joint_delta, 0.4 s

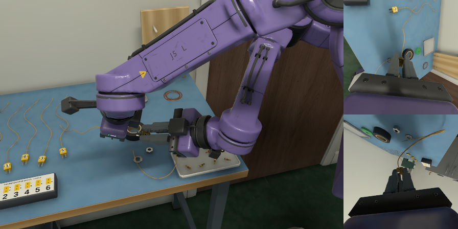R joints 102 -20 72 80 5 97 -134, 521 222 109, 92 12 -36, -30 82 -49, 15. L joints 149 -9 -19 102 79 -55 164, 588 253 121, 42 -35 -84, 30 -82 49, 15. Torso joints 626. Camera 228 650 585, 37 -68 -63, -87 -49 1

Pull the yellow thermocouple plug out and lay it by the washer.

R475521516500513454498485 L473497492470474481495485
